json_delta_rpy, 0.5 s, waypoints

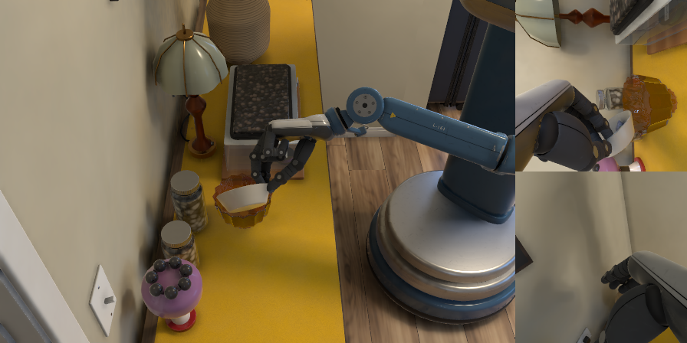R 525 -527 1386, 65 -39 -66, -51 -86 0, 136, tips 21 -15 175, 30 148 177, 6 149 178, -18 150 173, -40 147 146. L 831 -157 1045, 77 13 -62, -23 97 -9, 0, tips 20 -58 176, 33 -75 177, 6 -77 178, -15 -61 79, -31 -59 72. Camera 1401 446 1972, -45 -51 -73, -72 69 -4

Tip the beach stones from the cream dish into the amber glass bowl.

{"right": {"position": {"x": -0.3, "y": 0.1, "z": 0.2}}, "left": {"position": {"x": 3.8, "y": -17.8, "z": 2.0}, "rotation": {"roll": 17.0, "pitch": -7.9, "yaw": -11.2}, "thumb": {"thumb_x": 4.2, "thumb_y": -29.2, "thumb_z": -12.6}, "index": {"index_x": -3.1, "index_y": 14.8, "index_z": -6.5}, "middle": {"middle_x": 0.7, "middle_y": 18.0, "middle_z": -10.0}, "ring": {"ring_x": -0.3, "ring_y": -0.4, "ring_z": -0.6}, "little": {"little_x": 0.8, "little_y": 0.5, "little_z": 0.6}}}
